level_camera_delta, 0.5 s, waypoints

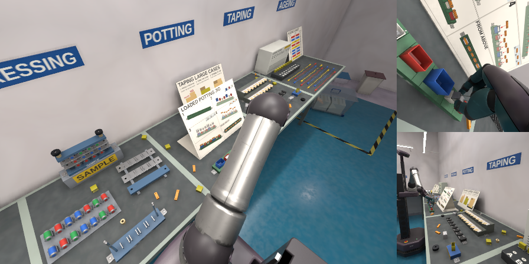R 296 708 703, 37 88 30, -68 4 73, 3, tips 15 34 124, 16 60 126, 6 44 68, -10 41 61, -22 41 55. Base. Head -45 44. Camera 760, 0 70 72, 100 0 0

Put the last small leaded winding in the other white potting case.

R499504497507500492498t500505499i501496498m500500500r500500500l500500500
